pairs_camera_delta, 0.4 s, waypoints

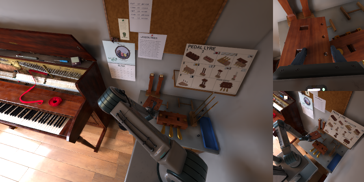R 160 173 895, 36 0 93, 88 34 -34, 72. Base. Camera 921, 0 -65 -76

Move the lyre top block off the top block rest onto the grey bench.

position x=-46 y=+65 z=+4 rotation rx=+3.4 ry=-8.2 rz=-9.2 grip=-10 | base forward=+0 left=+0 turn_left=+0.0
